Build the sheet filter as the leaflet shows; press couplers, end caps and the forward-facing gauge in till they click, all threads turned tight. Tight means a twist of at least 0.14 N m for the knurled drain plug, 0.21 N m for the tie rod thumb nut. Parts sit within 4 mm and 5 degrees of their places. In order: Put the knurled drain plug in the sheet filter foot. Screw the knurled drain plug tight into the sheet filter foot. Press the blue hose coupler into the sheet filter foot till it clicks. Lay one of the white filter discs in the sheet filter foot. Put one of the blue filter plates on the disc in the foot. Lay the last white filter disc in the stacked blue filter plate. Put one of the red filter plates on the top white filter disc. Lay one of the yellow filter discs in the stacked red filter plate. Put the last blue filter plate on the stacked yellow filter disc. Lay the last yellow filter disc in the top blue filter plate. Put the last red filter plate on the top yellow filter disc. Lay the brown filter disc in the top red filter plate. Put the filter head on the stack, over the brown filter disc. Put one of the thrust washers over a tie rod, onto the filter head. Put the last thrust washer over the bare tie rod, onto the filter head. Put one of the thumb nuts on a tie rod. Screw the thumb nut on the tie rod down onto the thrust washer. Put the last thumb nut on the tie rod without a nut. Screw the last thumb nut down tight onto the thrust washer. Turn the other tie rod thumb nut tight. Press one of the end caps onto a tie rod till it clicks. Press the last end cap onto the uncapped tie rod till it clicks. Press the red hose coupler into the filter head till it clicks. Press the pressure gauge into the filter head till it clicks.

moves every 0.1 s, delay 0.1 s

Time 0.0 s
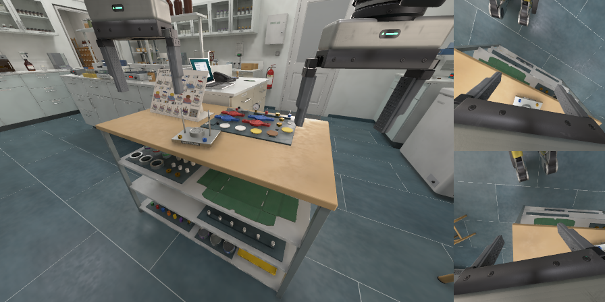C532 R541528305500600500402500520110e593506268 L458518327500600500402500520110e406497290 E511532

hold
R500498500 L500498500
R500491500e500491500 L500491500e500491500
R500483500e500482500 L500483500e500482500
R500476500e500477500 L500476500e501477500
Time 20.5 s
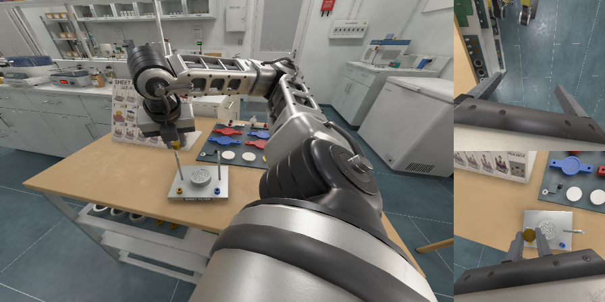C536 R460565336489590542597500526024e528524349 L388517220500600500453500412110e408495159 E438536

R497549483499496500500e487511502
R498552490499496500500e491513502
R499543495500497501500e495514502
R500530498500498501500e497510501
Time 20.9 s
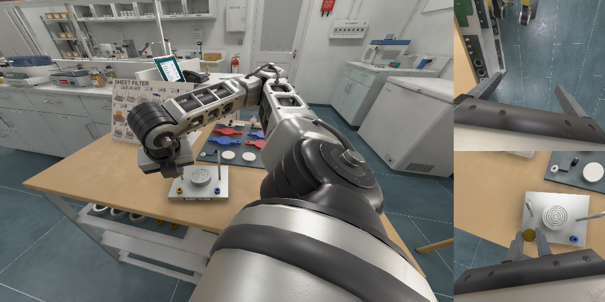C536 R458585328487590541595499531024e521528350 L388517220500600500453500412110e408495160 E438536

R500516499
R500506500
hold
hold
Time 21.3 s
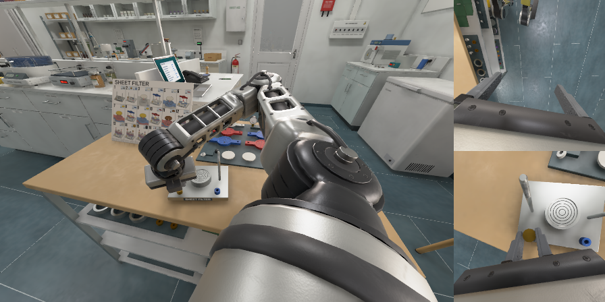C536 R458594327485590541594500533024e520531350 L388517220500600500453500412110e408495159 E438536

hold
hold
R500503500
R501506500
R501507500
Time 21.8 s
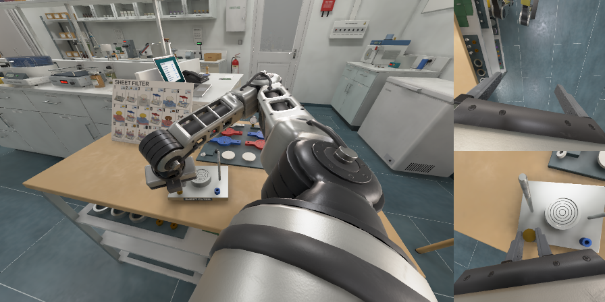C536 R458594327485590541594500533024e520531350 L388517220500600500453500412110e408495159 E438536

R500506500
R500504500
hold
hold
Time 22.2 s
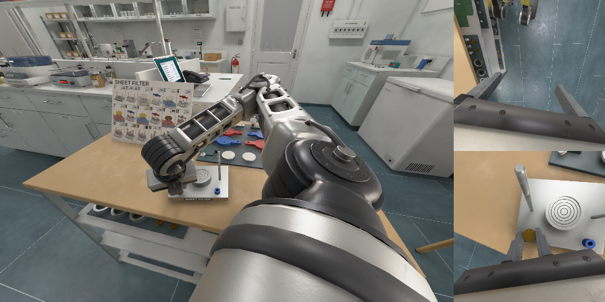C536 R458597327485590541594500533024e520532350 L388517220500600500453500412110e408495159 E438536

R501500500500500500510
R501500500500500500508
R500500500
R499500500497500499500
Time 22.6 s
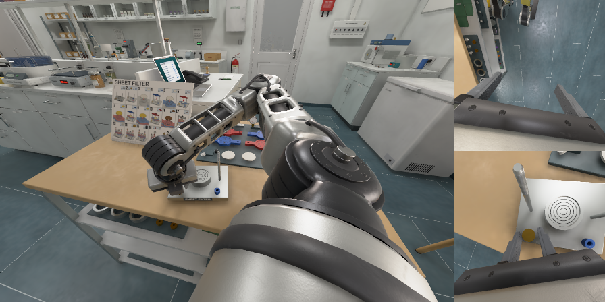C536 R458597327485590541594500533032e520532350 L388517220500600500453500412110e408495159 E438536

R499501500494500498500
R500501500491500496500
R501501499487500495500
R500501499485500494500
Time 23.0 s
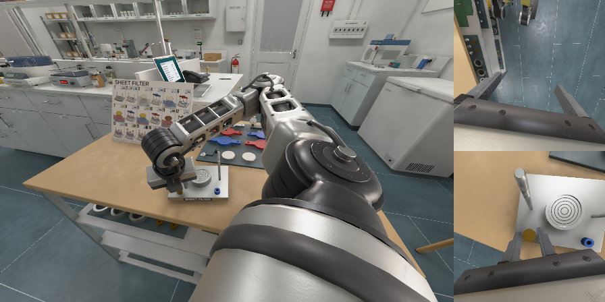C536 R458597327489594532594500533032e522532350 L388517220500600500453500412110e408495159 E438536

R500501499484500494500
R500501499485500495500
R501501499486500495500
R500500499489500496500
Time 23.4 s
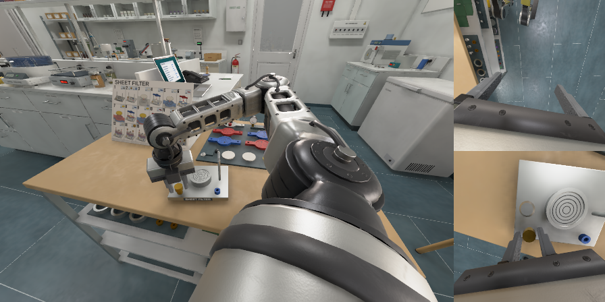C536 R459597327497599510594500533032e525533350 L388517220500600500453500412110e408495159 E438536

R499500500493500498500
R500500500496500499500
hold
hold
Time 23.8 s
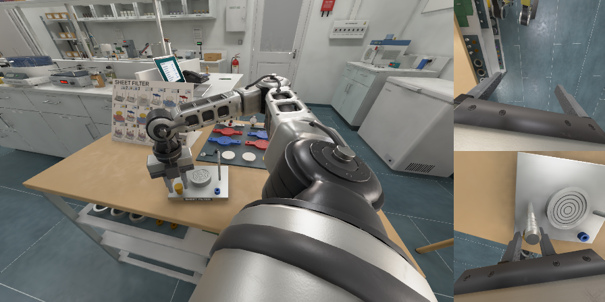C536 R458597327500600500594500533032e526533350 L388517220500600500453500412110e408495159 E438536

R500500500501481500500
R500500500501461500500
R500500500500453500500e500499500
R500500500500456500500
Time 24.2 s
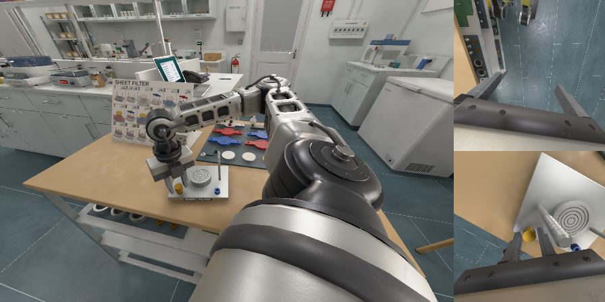C536 R458597327500600500576500565032e526533350 L388517220500600500453500412110e408495159 E438536

R500500500500473500500
R500501500500490500500
R500500500
hold
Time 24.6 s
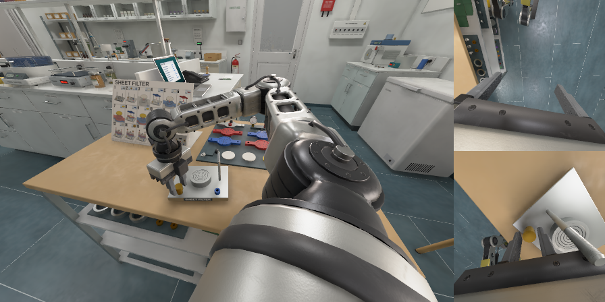C536 R458598327500600500551500586032e526533350 L388517220500600500453500412110e408495159 E438536

R500500500500504500467
R500500500500521500500
R500500500500541500500
R500500500500550500500e498497499
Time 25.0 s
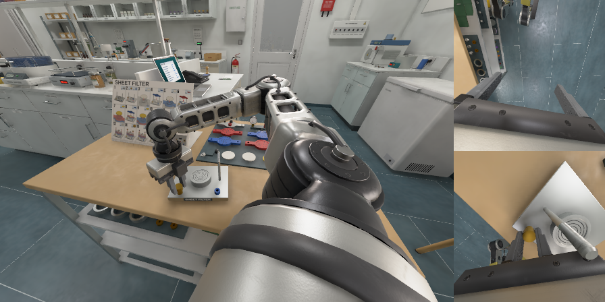C536 R458598327500600500568500573024e526534350 L388517220500600500453500412110e408495159 E438536

R500500500500551500500
R500500500500552500500
R500500500500552500500
R500500500500552500500
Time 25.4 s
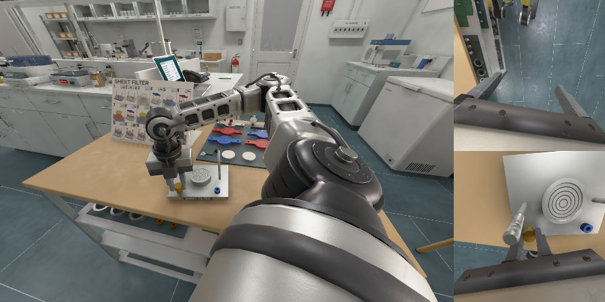C536 R458597327500600500600500506024e526532350 L388516220500600500453500412110e408495160 E438536

R500500500500552500500e499499500
R501500500500552500500
R501500500500548500500
R501500500500530500500
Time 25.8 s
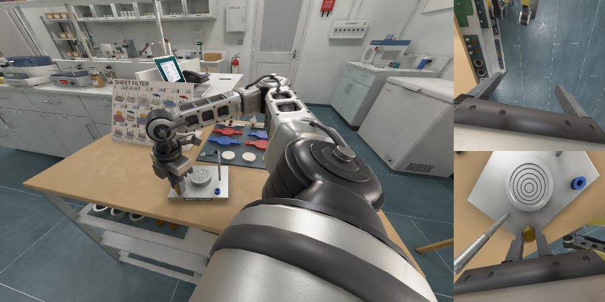C536 R458598327500600500576500435024e526533350 L388517220500600500453500412110e408495160 E438536

R501500500500511500500
hold
hold
R501500500500478500510
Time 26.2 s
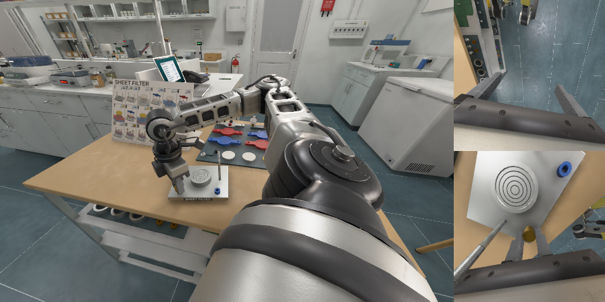C536 R458597327500600500563500422024e526533350 L388517220500600500453500412110e408495159 E438536

R501500500500457500508e501498500
R500500500500448500500
R499500500500448500500
R500500500500448500500
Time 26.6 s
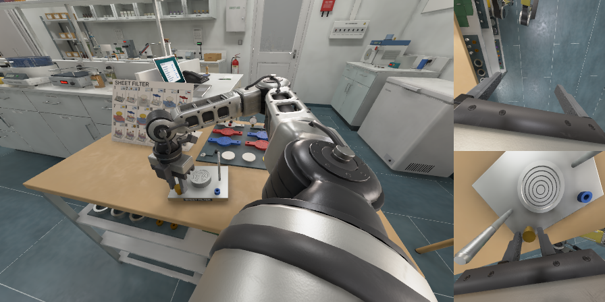C536 R458598327500600500596500471032e526533350 L388517220500600500453500412110e408495159 E438536

R500500500500448500500e501499500
R500500500500449500500
R500500500500449500500
R500500500500448500500
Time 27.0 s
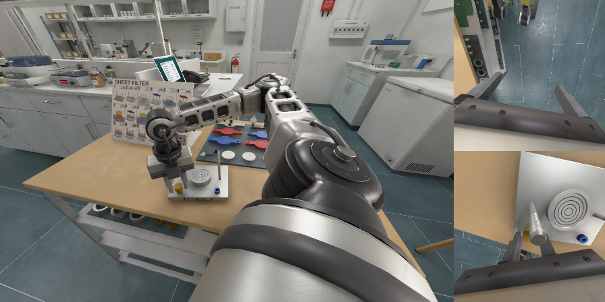C536 R458597327500600500589500546032e526533350 L388517220500600500453500412110e408495160 E438536

R500500500500452500500e500498500
R500500500500470500500
R500500500500489500500
R500500500500498500500
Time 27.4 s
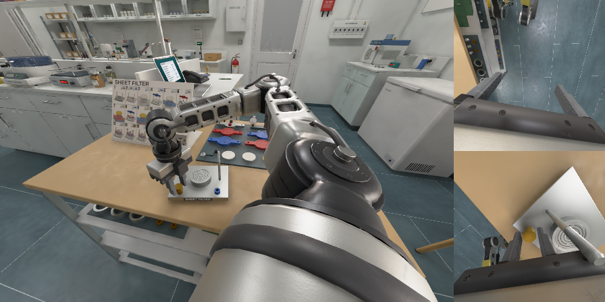C536 R458598327500600500551500586032e526533350 L388517220500600500453500412110e408495160 E438536

hold
R500500500500504500468
R500500500500522500500
R500500500500541500500
